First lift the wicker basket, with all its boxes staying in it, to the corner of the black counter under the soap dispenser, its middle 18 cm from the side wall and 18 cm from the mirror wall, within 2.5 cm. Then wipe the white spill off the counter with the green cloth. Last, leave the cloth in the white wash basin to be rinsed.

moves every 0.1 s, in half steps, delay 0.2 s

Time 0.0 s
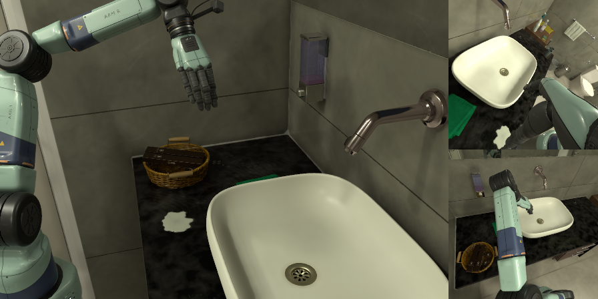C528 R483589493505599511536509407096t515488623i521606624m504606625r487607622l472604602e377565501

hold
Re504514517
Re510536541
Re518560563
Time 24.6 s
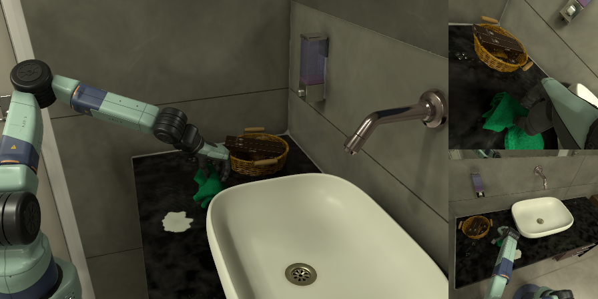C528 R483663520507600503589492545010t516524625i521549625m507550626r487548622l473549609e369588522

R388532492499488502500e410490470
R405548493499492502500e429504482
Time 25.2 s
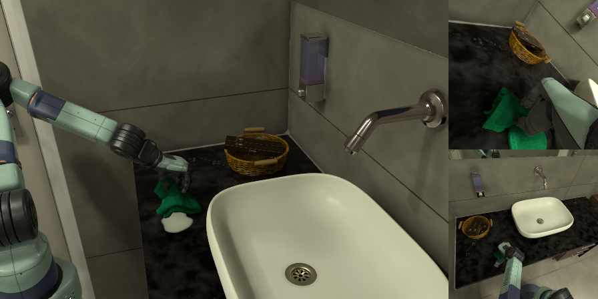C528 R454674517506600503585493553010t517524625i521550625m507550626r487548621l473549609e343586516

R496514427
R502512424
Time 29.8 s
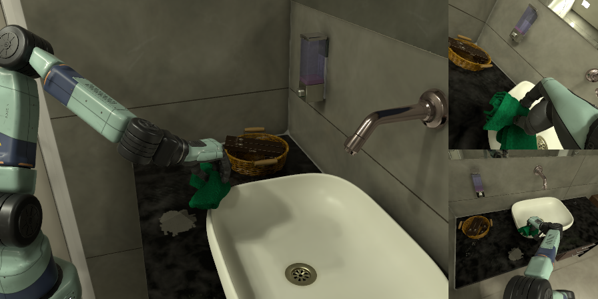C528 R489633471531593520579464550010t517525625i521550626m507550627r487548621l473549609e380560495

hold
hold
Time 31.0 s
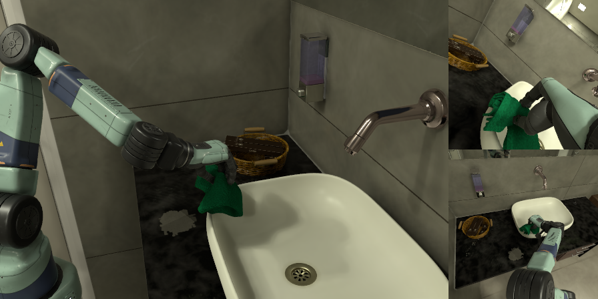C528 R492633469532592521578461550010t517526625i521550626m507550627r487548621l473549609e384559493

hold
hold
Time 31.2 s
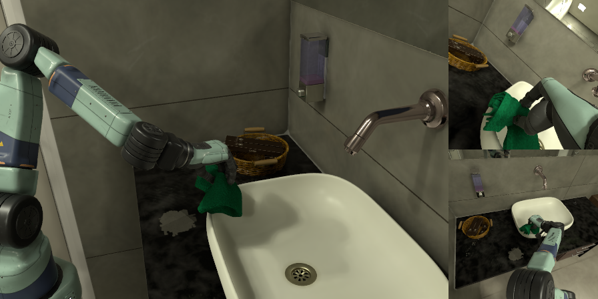C528 R492633469532592521578461550010t517526625i521550626m507550627r487548621l473549609e385559493

hold
hold
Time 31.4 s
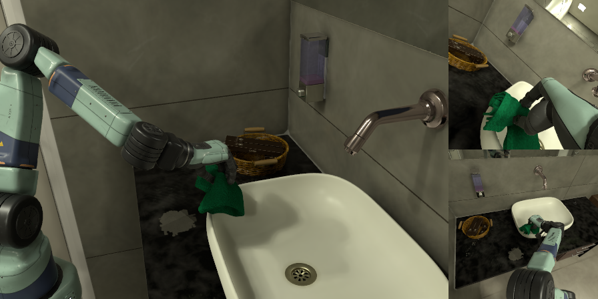C528 R492633469532592521578461550010t517526625i521550626m507550627r487548621l473549609e385559493

R511500490
R527502479
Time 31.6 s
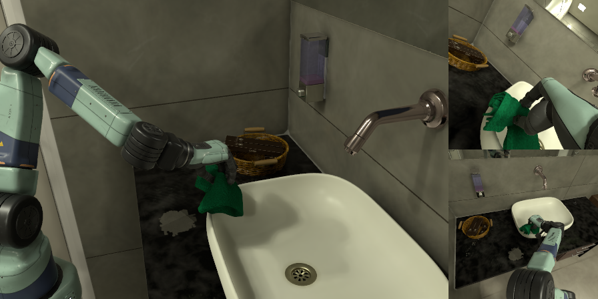C528 R492633469532592521578461550010t517526625i521550626m507550627r487548621l473549609e385559493

R550502461501500498500
R570504447502500497500e594512478
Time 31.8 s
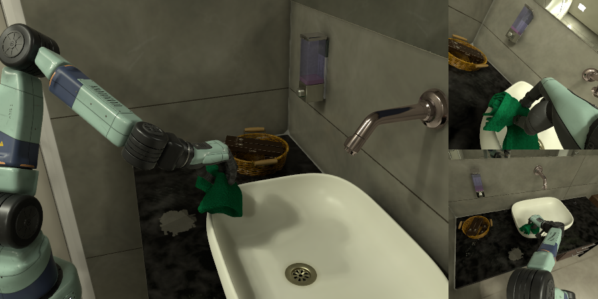C528 R493633468533592521578461550010t517526625i521550626m507550627r487548621l473549609e385559493

R588506430e618522477
R600510423502500497500
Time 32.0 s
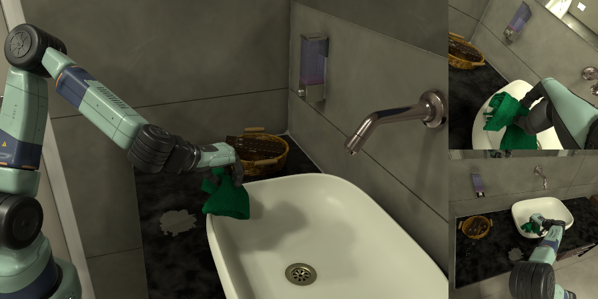C528 R497633465533592521578461549010t517526625i521550626m507550627r487548621l473549609e390559491

R603516418502500497500
R603522420503500495500
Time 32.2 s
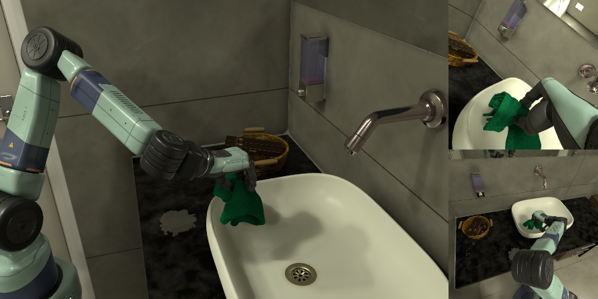C528 R507634457534592522577460549010t517526625i521550626m507550627r487548621l473549609e405562488

R600540423503500495500
R592556428503500495500
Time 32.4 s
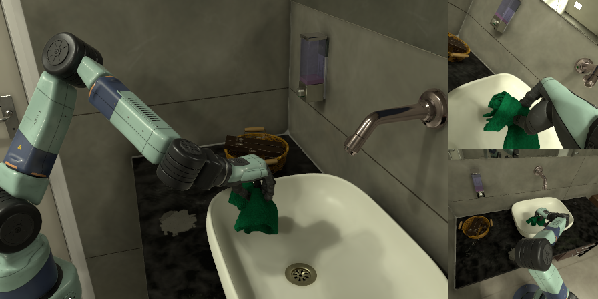C528 R514635452534591522577459549010t517526625i521550626m507550627r487548621l473549609e411564487

R582580436503500495500
R569594446501500494500
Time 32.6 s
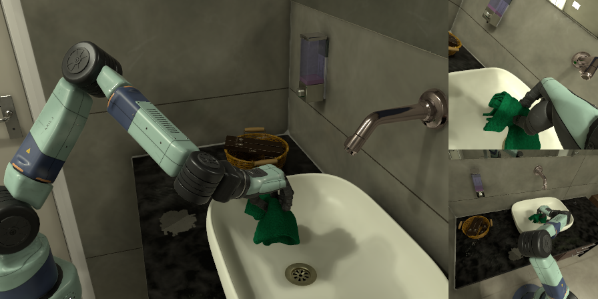C528 R523638445535591523576458549010t517526625i521550626m507551627r487548621l473549609e422569483

R554600458501502494500
R540594466
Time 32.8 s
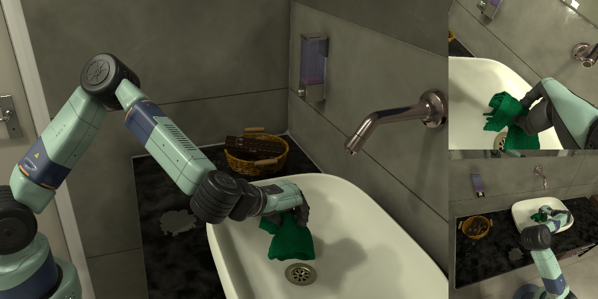C528 R530645440536590524576457549010t517526625i521550626m507551627r487548621l473549609e433575479

R524576480502500497500
R514556490
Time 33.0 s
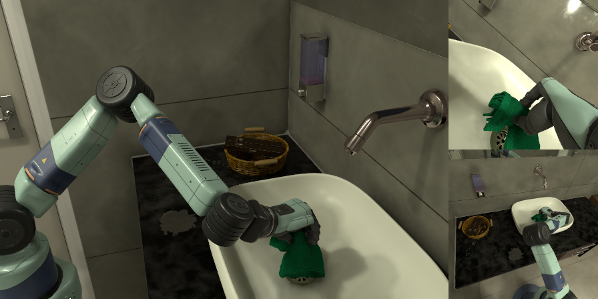C528 R535654436537590524575456548009t517526625i521550626m507551627r487548621l473549609e440582476

R503532499501500498500
hold
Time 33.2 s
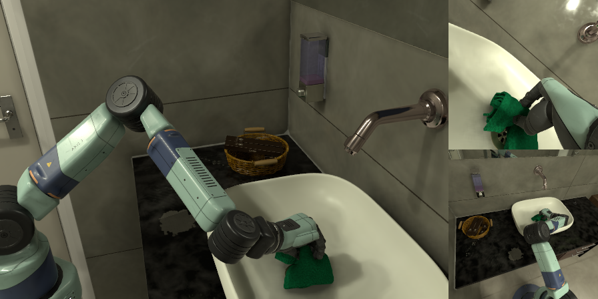C528 R537661434538589524575455548009t517526625i521550626m507551627r487548621l473549609e445587474

hold
hold
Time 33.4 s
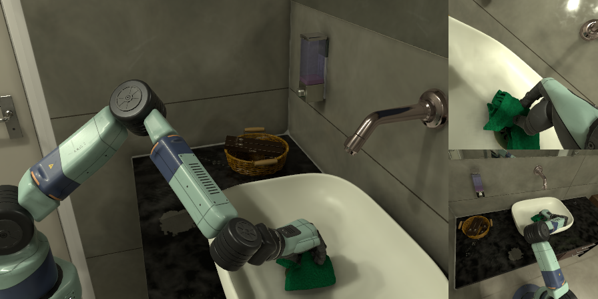C528 R537664434538589525575455548009t517526625i521550626m507551627r487548621l473549609e447589473

hold
hold
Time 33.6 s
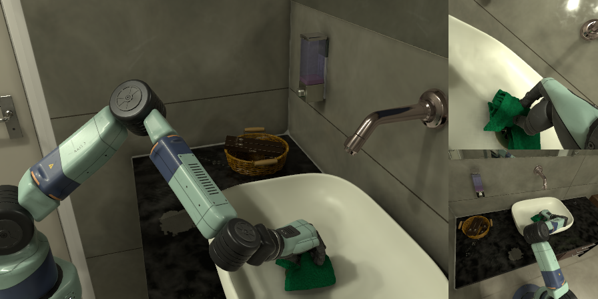C528 R537664434538589524575455548009t517526625i521550626m507551627r487548621l473549609e447589473

hold
hold
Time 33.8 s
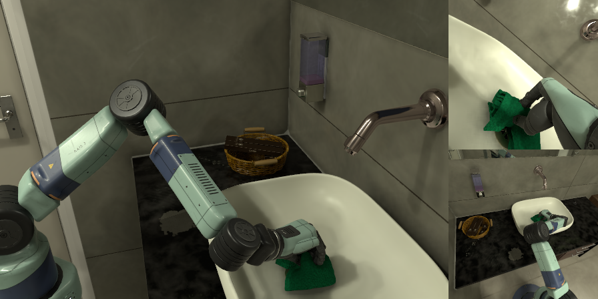C528 R537664434538589524575455548009t517526625i521550626m507551627r487548621l473549609e447589473

hold
hold
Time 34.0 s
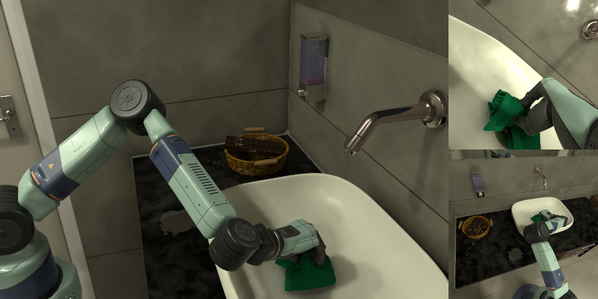C528 R537664434538589524575455548009t517526625i521550626m507551627r487548621l473549609e447589473

hold
hold
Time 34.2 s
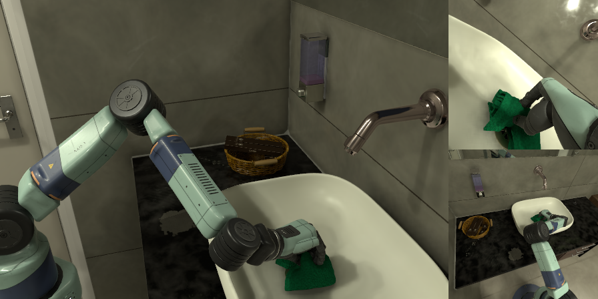C528 R537664434538589524575455548009t517526625i521550626m507551627r487548621l473549609e447589473

Rt502534488i498484493m498491494r500504501l498504501
Rt499512497i500507501m498510500r499516503l496515503
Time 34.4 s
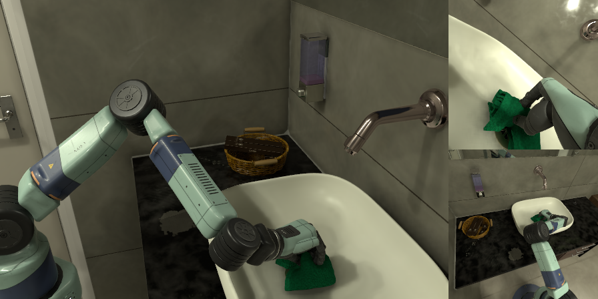C528 R537664434538589524575455548009t517526625i521550626m507551627r487548621l473549609e447589473

Rt498487501i500531502m498532501r499535502l498532502
Rt498478500i500532500m499531500r499535500l501534499
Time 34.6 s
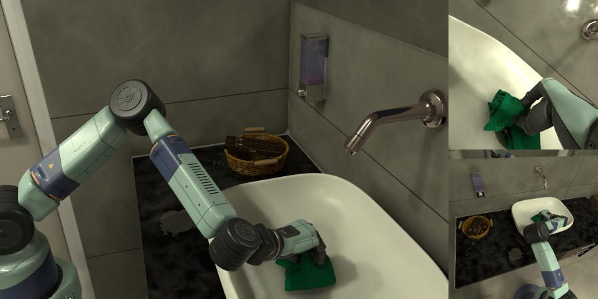C528 R537664434538589524575455548010t517526625i522552626m506552627r487550622l472551610e447589473

Rt498474499i498528497m499524497r501523498l503524497
Rt499480498i499514497m499512497r502510497l502512497
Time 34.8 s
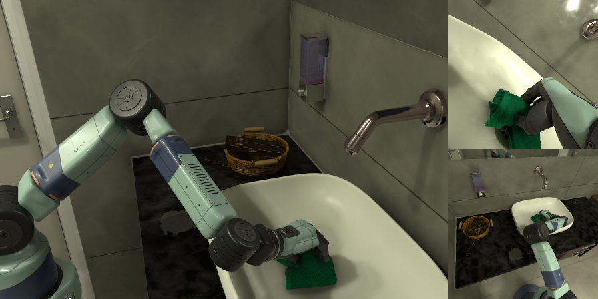C528 R537664434538589524575455548031t516523625i522569628m505571628r486572625l469572613e447589473

Rt500494499i500505499l501505498
Rm500502500
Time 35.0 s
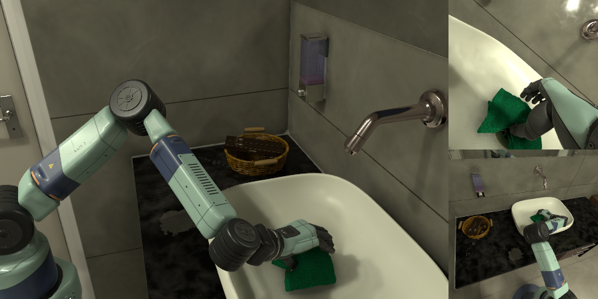C528 R537664434538589524575454548064t515506625i521586626m504585626r486586623l472587610e447589473

Rt500502500r500501500
hold
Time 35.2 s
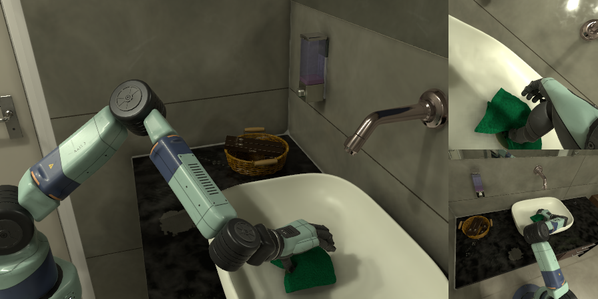C528 R537664434538589524575454548071t515502624i521589625m504588625r488588621l472589609e447589473

Rt500501500
Rt500502500
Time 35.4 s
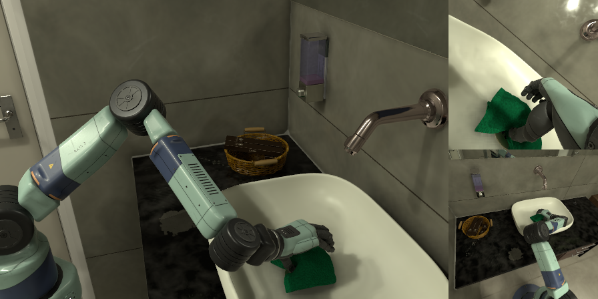C528 R537664434538589524575454548070t515503624i521588626m504588626r488588621l473587610e447589473

hold
hold
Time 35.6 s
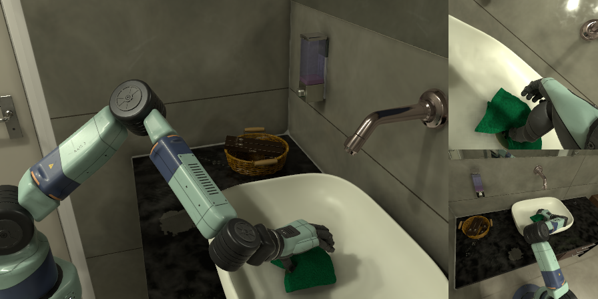C528 R537664434538589524575454548069t515504624i521588626m504588626r488589621l473587610e447589473

R500492500
R497478501
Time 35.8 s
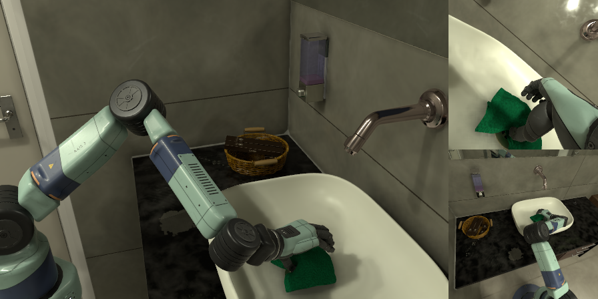C528 R537664434538589524575454548068t515505624i521588626m504588626r488589621l473587610e447589473

R491456499
R484434499
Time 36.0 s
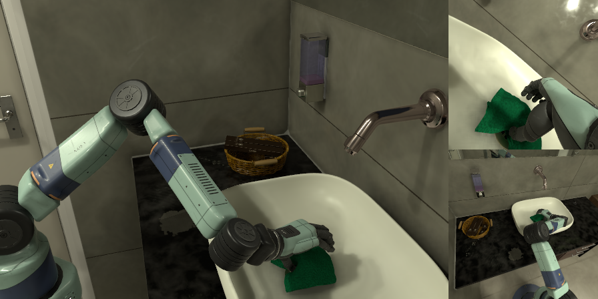C528 R537663434538589524575455548068t515505624i521588626m504588626r488589621l473587610e447589473

R474418500
R463408503
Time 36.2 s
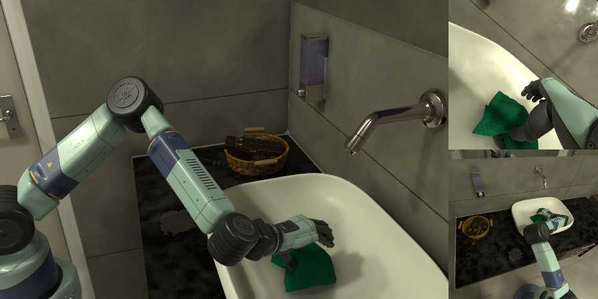C528 R536659434539589524575454548068t515505624i521588626m504588626r488589621l473587610e446587474

R447406502e436432508
R432404503
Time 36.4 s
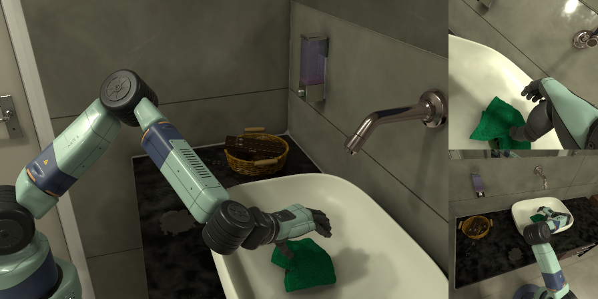C528 R534652434539589524575454548068t515505624i521588626m504588626r488589621l473587610e443583474

R425408503
R427414504
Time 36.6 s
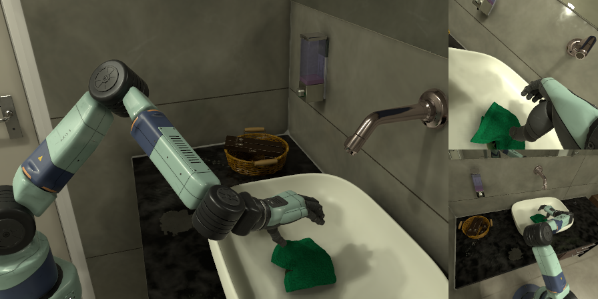C528 R529644434539589524575454548068t515505624i521588626m504588626r488589621l473587610e438578475

R440430503
R454446502
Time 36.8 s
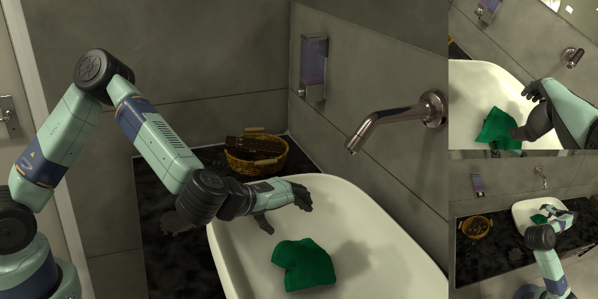C528 R521634435539589524575454548068t515505624i521588626m504588626r488589621l473587610e427569476

R474468500
R487484502
